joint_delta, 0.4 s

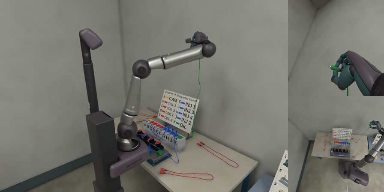R joints 28 16 -8 60 -76 -84 125, 550 -45 846, 39 84 -37, 49 15 86, 2, tips 18 34 106, 19 57 107, 7 45 63, -10 43 56, -22 42 51. Torso joints 806. Base. Camera -394 -783 903, 57 76 -32, 79 -61 -4

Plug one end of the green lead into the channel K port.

R515499485525501521504498t500508496i502491495m500500500r500500500l500500500 B500500500
